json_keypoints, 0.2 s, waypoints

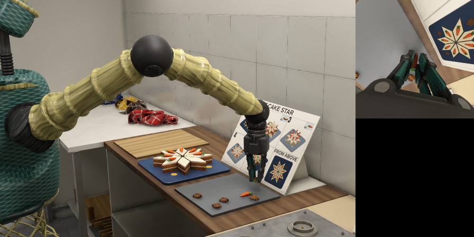R 741 -551 66, 0 0 -100, 60 -80 0, 15. Base. Camera -272 -1744 677, 49 84 -25, 86 -51 -4
{"arm": {"points": [740.2, -551.6, 186.1, 730.3, -537.6, 66.0, 751.2, -565.2, 66.1]}, "base": [0.0, 0.0, 0.000]}

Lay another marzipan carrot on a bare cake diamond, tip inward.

{"arm": {"points": [726.3, -505.2, 205.5, 715.2, -493.1, 85.5, 736.7, -517.8, 85.5]}, "base": [0.1, 0.0, 0.000]}
